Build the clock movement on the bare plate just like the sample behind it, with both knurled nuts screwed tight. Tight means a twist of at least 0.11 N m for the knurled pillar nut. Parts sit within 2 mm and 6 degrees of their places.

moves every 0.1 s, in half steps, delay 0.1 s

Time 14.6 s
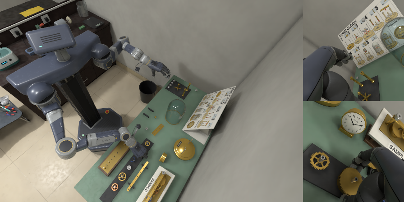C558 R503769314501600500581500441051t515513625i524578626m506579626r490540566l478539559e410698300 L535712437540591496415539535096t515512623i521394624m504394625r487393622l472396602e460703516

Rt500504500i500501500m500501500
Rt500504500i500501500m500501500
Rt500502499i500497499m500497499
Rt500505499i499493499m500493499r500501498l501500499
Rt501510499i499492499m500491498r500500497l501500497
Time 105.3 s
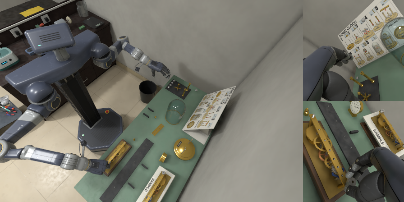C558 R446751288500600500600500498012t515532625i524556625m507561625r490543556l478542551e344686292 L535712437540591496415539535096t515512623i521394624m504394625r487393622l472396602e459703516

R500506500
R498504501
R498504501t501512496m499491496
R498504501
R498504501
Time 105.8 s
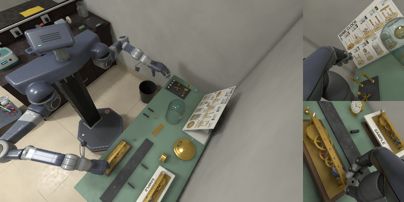C558 R446753287500600500600500498012t515532625i524556625m507561625r490543556l478542551e344687292 L535712437540591496415539535096t515512623i521394624m504394625r487393622l472396602e459703516

R498504501
hold
hold
hold
R498496499500504500500t500506498i500498499m500496498
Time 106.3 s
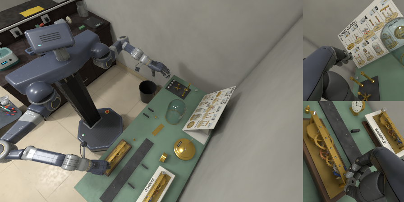C558 R447754287500600500600500498012t516532624i524557625m506560625r490543556l478542551e344688292 L535712437540591496415539535096t515512623i521394624m504394625r487393622l472396602e459703516

R495494497500512500500t501500500i500499500m500499500
R495494497500532500500t500501500m500499500
R496496499500552500500t500501500i499499500e502484499
R496498501500564500500m500498499e510506497
R498500499500570500500
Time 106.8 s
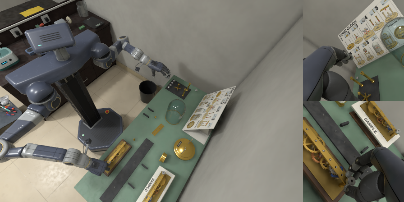C558 R446753287500600501595500470014t516531625i524559626m506563626r490543556l478542551e344684292 L535712437540591496415539535096t515512623i521394624m504394625r487393622l472396602e459702516

R498498499498574501500m500496499
R498498499498582501500i500497499m500496499
R498498499500590500500i499496499
R496498499500594500500t499501500i499496498m499495498e590518486
R496500499498596501500i499495498
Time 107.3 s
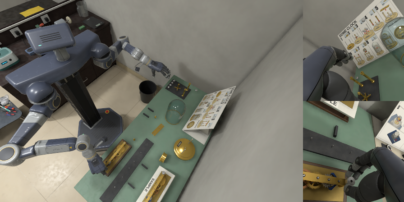C558 R447753287501600501549501413014t516531625i525559626m507562626r490543556l478542551e355690289 L535712437540591496415539535096t515512623i521394624m504394625r487393622l472396602e459703516

R496498501499596502500i499495498e601520497
R494498502501596502500t499503499m500496498e600520506
R494500502501596502500e592488508
R495500504501596502500i498495498e593450512
R495498504501596502500e587432520
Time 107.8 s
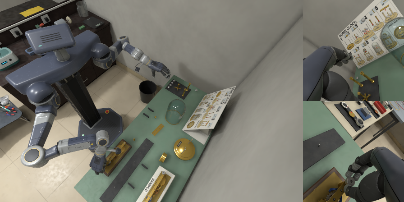C558 R446753287501600500462501408013t516531625i525558625m506560625r490543556l478542551e380693288 L535712437540591496415539535096t515512623i521394624m504394625r487393622l472396602e459703516

R495498504501596502500t500504499e576432525
R495498504500574500500e557452523
R497496503500536500500i498494499
Rt499505499
hold
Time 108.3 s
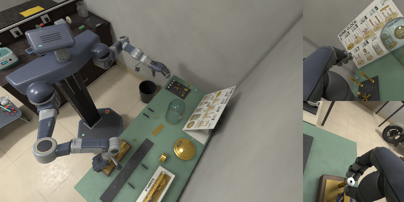C558 R446753286500600499416500446013t516530625i524558626m506560625r490543556l478542551e397680293 L535712437540591496415539535096t515512623i521394624m504394625r487393622l472396602e459703516

Rt499506499
R497500505t499499499i499504498m501505499r500499501l500499501
R497500505502496499500i499506498m501507500r500499502l500499504e501488502
R497500503502494499500t499498499i499506498m501507500r500498506l500499503e503484503
R496498501502494499500t499498499i500505499m500503501r500499504l501499505e506482505
R498500501500472500500t500498500i501503501l501499504e494478502
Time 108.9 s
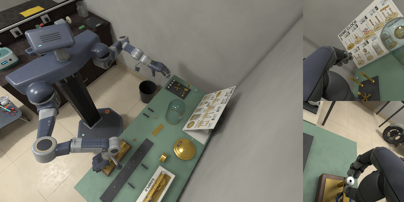C558 R446753287500600500417500445020t515529624i523563624m507566624r490541559l478540554e397678293 L535712437540591496415539535096t515512623i521394624m504394625r487393622l472396602e459703516

R499500498499430498500r500498503l501499504
R498500499500402500500r500498503
R496498499500392500500r500499503
R496498501500392500500l500500501
R496500501502392499500r500501501e392510480
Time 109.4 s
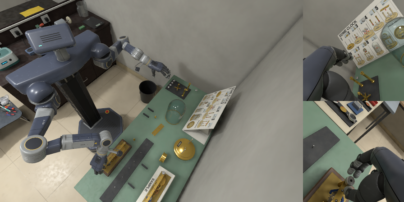C558 R446753287500600500468500405024t515527624i524566625m507567625r490539564l479539559e387671291 L535712437540591496415539535096t515512623i521394624m504394625r487393622l472396602e459703516

R498500501502392499500r500501501e371542480
R498500499499392498500r500501501
R498498499499400496500
R498498501501414498500r500500501
R498498501502424499500e445500512
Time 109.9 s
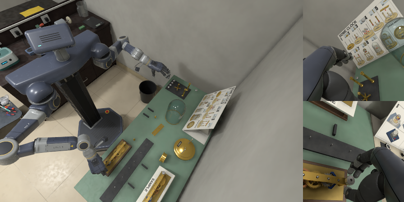C558 R446753287499600500562500421024t515527624i524566625m507567625r490540565l478539560e358674290 L534712437540591496415539535096t515512623i521394624m504394625r487393622l472396602e459703516

R500498500501432498500
R499498498501440498500
R499498496499444498500
R499498496499444498500
R499500498499442498500e476572497
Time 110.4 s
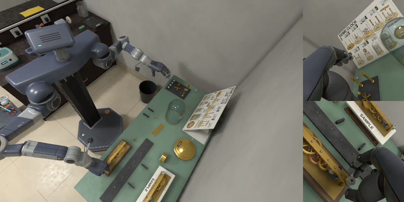C558 R446753287499600500596501473024t515527624i524566625m507567625r490540566l478539560e348673292 L535712437540591496415539535096t515512623i521394624m504394625r487393622l472396602e459703516

R498500501500436500500
R498500501500432500500
R498498501500422500500
R499498502500406500500e557546487
R499500502500396500500
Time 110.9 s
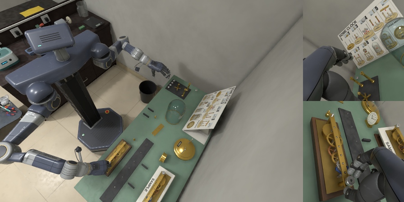C558 R446753287500600500594500533024t515527624i524566625m507567625r490540566l478539560e348693291 L534712437540591496415539535096t515512623i521394624m504394625r487393622l472396602e459703516

R500500500500392500500e602514486
R500500500498390501500
R501498502498390501500e619490500
R499498502498410501500
R498498501498454501500e552504505
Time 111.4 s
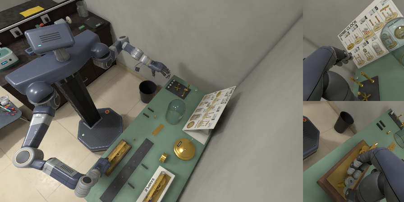C558 R446753287501600501514499599024t515527624i524566625m507567625r490540566l478539560e378696288 L535712437540591496415539535096t515512623i521394624m504394625r487393622l472396602e459702516

Re518518503
Rt500503500i500496500m500495500e507520502
hold
R498500501498504501500t500503500i500496500m500495500
Rt500503500i500497500m500497500
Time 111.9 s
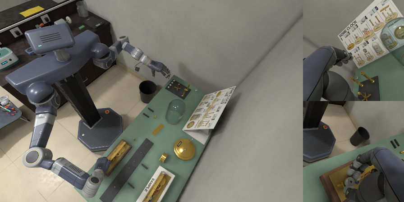C558 R446753287501600500503500600019t515529624i524563625m507563625r490540566l478539560e380699289 L534712437540591496415539535096t515512623i521394624m504394625r487393622l472396602e459703516

R498498501500514500500t500501500i500501500m499500500
R498500501500552500500t500506499i500499500m499498499r500500499l501500499
R498500501500590500500t501511497i499496499m500495498r500500497l501500497
R496498501500606500500t501512496i499495498m500495497e392524508
R496498501502610499500t502513496i499494498m500493497r500500497l501500497e393514513
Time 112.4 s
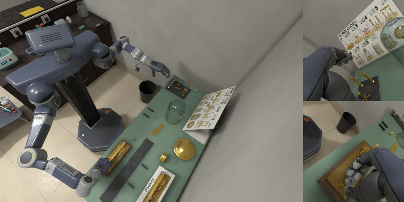C558 R446753287500600499539501592014t514531624i524561625m506560625r490540565l479539559e369702289 L535712437540591496415539535096t515512623i521394624m504394625r487393622l472396602e459703516

R497498503501608498500r500500497l501500497
R497498503499604498500t503511497r500500497e415486517
R499498502499592498500r500500497l500500498
R499498502499582498500r500501497l500500498
R499498502500576500500e474476504
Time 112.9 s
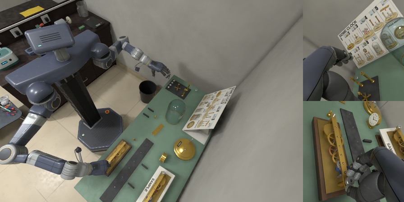C558 R446753287500600500598500521013t514533623i524561625m506560624r490540560l479539554e345701293 L534712437540591496415539535096t515512623i521394624m504394625r487393622l472396602e459703516

R497498503500574500500r500501498l500501498
R497498503500574500500
R497498505500574500500
R499500504500580500500i499493498r499501499l500501499
R499498502500588500500
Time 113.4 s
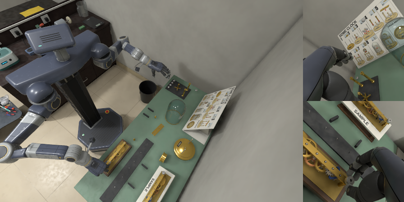C558 R446753287500600500588501453012t515533623i524561625m506560625r491541557l479540552e344697292 L535712437540591496415539535096t515512623i521394624m504394625r487393622l472396602e460703516

R499498502498598501500e587516482
R501498502498604501500r500502499l500501500
R501498502498608501500e617522492
R501498502498610501500e619516500
R499500502501610502500e616480503
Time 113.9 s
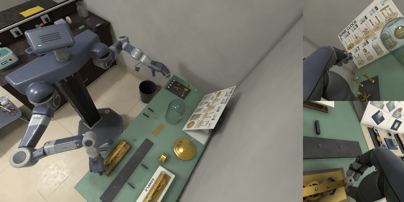C558 R446753287501600501517501401012t515532624i524560625m506559624r490543556l478542551e366702289 L534712437540591496415539535096t515512623i521394624m504394625r487393622l472396602e459703516

R498500501501610502500e606448506
R498498501499610502500e595436511
R498498501499608502500e584434516
R498498501501578502500e552454514
R498496501500534500500
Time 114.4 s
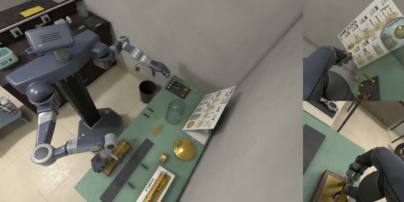C558 R446753287501600500425500434012t515532624i524560625m506559624r490543556l478542551e392691291 L535712437540591496415539535096t515512623i521394624m504394625r487393622l472396602e459703516

hold
hold
R498498499500498500500t502510497i498494498m500495498e504492501
R498500499500496500500t501505499i499497499m500498499e502484501
R498498501500494500500t500499500i500501500m500501500e502484501
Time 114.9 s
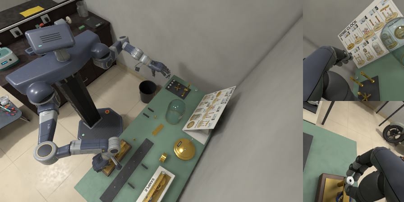C558 R446753287500600500416500446012t515532624i524560625m506559624r490543556l478542551e395688292 L535712437540591496415539535096t515512623i521394624m504394625r487393622l472396602e459703516

R498498501500488500500t500498500i500502500m500502500e502478501
R499500498500452500500t500497500i500503500m500503500e489452499
R498500499500414500500e465442494
R496498501500396500500t500499500
R496498501500392500500m500501500
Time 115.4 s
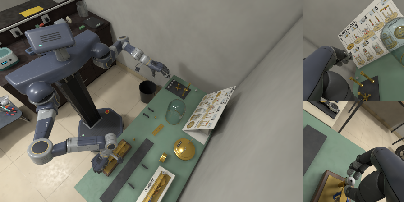C558 R446753287500600500441500420019t515529624i524564625m506562624r490543556l478542551e391678291 L535712437540591496415539535096t515512623i521394624m504394625r487393622l472396602e459703516

R498498501500392500500i500502500m500503500r500498503l501498502
R498500501500392500500t500499500r500497504l500499502
R496500501502392499500r500498507l501498505e382506496
R496498499501394498500m500501501l500500504
R498498499499406496500m500501501r500500504l500499503e412496512
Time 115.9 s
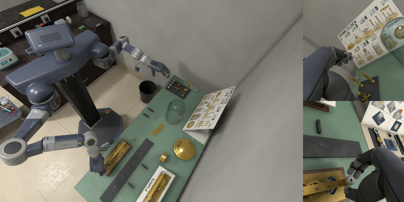C558 R446754287499600500537501407022t515528624i524566625m506565624r490540560l478540554e366674289 L535712437540591496415539535096t515512623i521394624m504394625r487393622l472396602e459703516

R500498500499420498500r500500502l500500502
R500498500502428499500t500499501r500500502e460488512
R499498498502436499500r500500502l500500502e465502508
R499498496501442498500e466522504
R499498496501446498500
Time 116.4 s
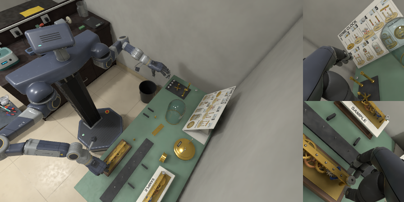C558 R446753287499600500593501463024t515527625i524566625m506566625r490540566l478540558e348673292 L535712437540591496415539535096t515512623i521394624m504394625r487393622l472396602e459703516

R499498498499444498500l501500501e479560498
R500498500500438500500
R498500501500432500500
R498500501499426498500
R499500502499412498500
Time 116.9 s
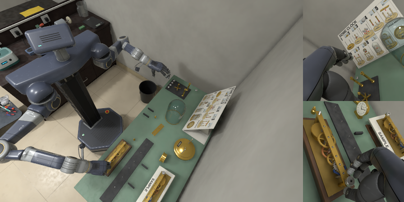C558 R446753287500600500599500513024t515527625i524566625m506566625r490540566l479539560e345688291 L534712437540591496415539535096t515512623i521394624m504394625r487393622l472396602e459703516

R499500502498398501500e575534484
R500500500498392501500
R500498500500390500500e611498487
R499498502500390500500
R498498501498398501500t500506500i500497500m500496500
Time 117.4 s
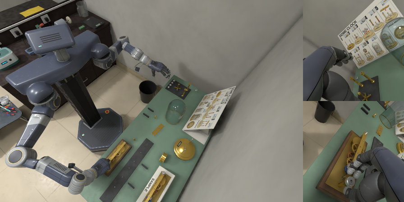C558 R446753287501600501540499592024t515527625i524566625m506566625r490540566l479539560e371697288 L535712437540591496415539535096t515512623i521394624m504394625r487393622l472396602e459702516

R498498501499438502500i500496500m500495500
Rt500506500i500496500m500495500
R498500499496500501500t500504499i499500500m500499500
R498500501496512501500t500508498i499499500m500499499r500500499l500500499e491492498
R498500501498548501500t501512496i499497499m500497498r500500497l500500497
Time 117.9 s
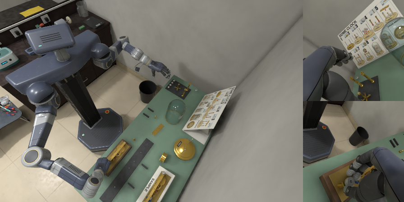C558 R446753287501600501505499600017t515530625i524562625m506561626r490540566l479539560e379696288 L535712437540591496415539535096t515512623i521394624m504394625r487393622l472396602e459703516

R498498501500586500500t501516495i499495498m500494497e410510498
R497498503500606500500r500500497l501500497e392510503
R497498503500610500500i500495499m500494498r500500497l501501498e392498509
R499498502499608498500i500495499l501501498
R499498502499604498500t503513496r500500497l500500498e419464514
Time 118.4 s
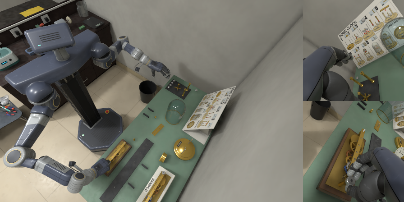C558 R446754287499600500571501570013t514533624i523561625m506561625r490540562l479540556e358696289 L534712437540591496415539535096t515512623i521394624m504394625r487393622l472396602e459702516

R499496502501590498500m499493497l500500498e447436510
R499498502499574498500r500501497l500500498
R501498502499566498500e495416506
R499498502499562498500i499495498r500501498l500501498
R499498502500558500500t503511497i499496499m500495499e518440503
